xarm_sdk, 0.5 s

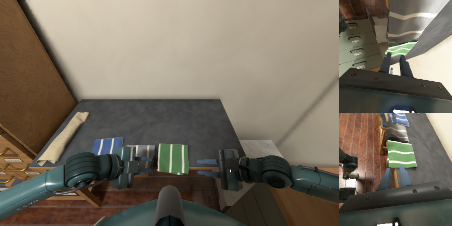R 343 -111 919, 34 74 -57, 85 1 52, 24. L 346 77 926, 40 -61 -69, 86 0 51, 24. Base. Head 0 42. Camera 113 0 1380, 74 0 -67, 0 -100 0
right.set_servo_cartesian([342.6, -111.2, 918.6, 137.7, -39.0, 120.6])
right.set_gripper_position(184)
left.set_servo_cartesian([346.1, 77.0, 926.3, 143.6, 31.5, 68.7])
left.set_gripper_position(185)
base.move(0.0, 0.0, 0.0)
head.move(0.1, 42.1)

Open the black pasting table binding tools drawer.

right.set_servo_cartesian([337.3, -128.6, 934.0, 137.7, -39.1, 120.6])
left.set_servo_cartesian([341.4, 94.2, 942.3, 143.6, 31.5, 68.8])
